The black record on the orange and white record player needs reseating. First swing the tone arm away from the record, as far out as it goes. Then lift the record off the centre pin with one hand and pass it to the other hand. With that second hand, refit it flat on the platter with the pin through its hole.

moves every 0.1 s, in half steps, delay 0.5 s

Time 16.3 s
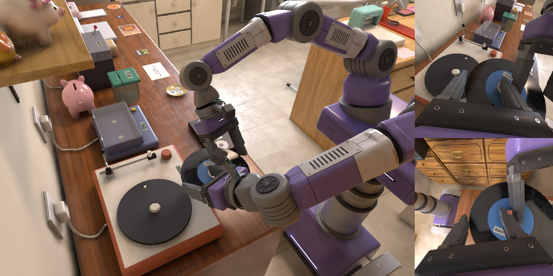C544 R520634373542580457428501431067e559567432 L498633358442555561573501568069e600576343

hold
hold
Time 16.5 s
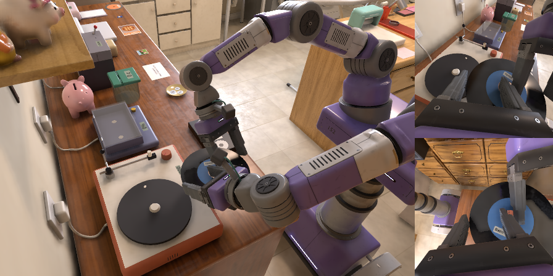C544 R520634373542580457427501431067e559567432 L498633358442555561573501568067e600576343

hold
R500500500500500500507
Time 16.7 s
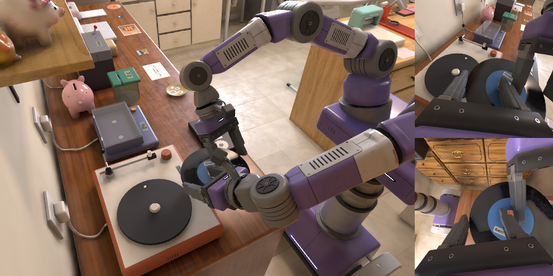C544 R520634373542580457427501431067e559567432 L498633358442555561573501568067e600576343

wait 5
R499494503
R499486503
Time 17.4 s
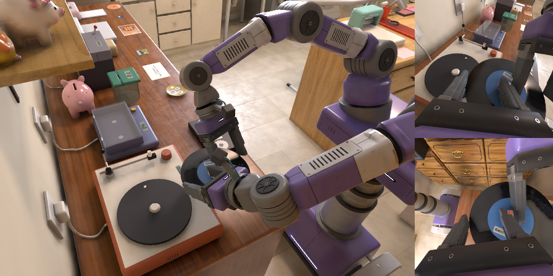C544 R520634373542580457427501431067e559567432 L498633358442555561573501568067e600576343

R495474507
R488464512
